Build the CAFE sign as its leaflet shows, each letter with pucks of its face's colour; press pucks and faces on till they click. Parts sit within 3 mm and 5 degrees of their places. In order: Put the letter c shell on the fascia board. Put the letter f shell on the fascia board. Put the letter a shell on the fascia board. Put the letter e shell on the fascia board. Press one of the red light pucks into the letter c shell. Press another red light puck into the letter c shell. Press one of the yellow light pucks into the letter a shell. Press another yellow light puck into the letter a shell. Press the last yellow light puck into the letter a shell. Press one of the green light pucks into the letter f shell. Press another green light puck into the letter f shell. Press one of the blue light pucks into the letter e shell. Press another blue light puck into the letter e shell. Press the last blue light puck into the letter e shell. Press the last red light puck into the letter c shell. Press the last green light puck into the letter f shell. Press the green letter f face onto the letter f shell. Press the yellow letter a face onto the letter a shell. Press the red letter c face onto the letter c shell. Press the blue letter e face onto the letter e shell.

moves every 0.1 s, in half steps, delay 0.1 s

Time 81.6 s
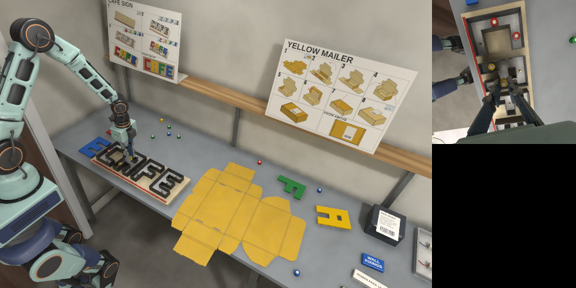C542 R412720472500600501546499589018e371577449

R502520470498508499500
R501516489
hold
hold
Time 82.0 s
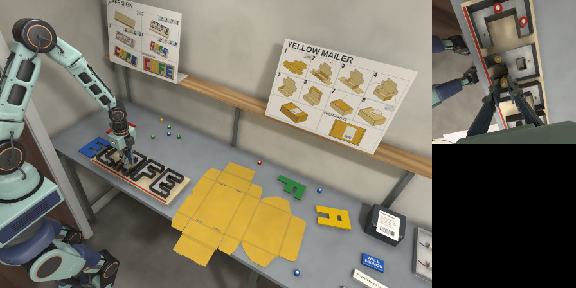C542 R413722466500600500551500586018e374576447

hold
R500508500
R500514500
R500516500
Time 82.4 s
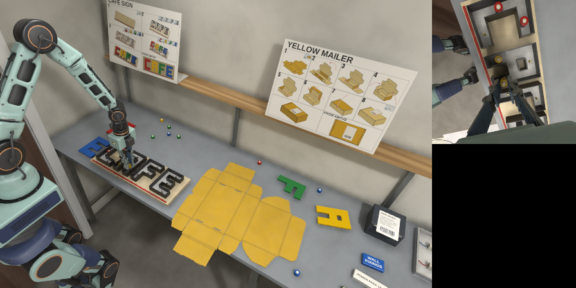C542 R413724466500600499551500586018e374577447

R500514500
R500512500
R500512500502500501500
R500514500
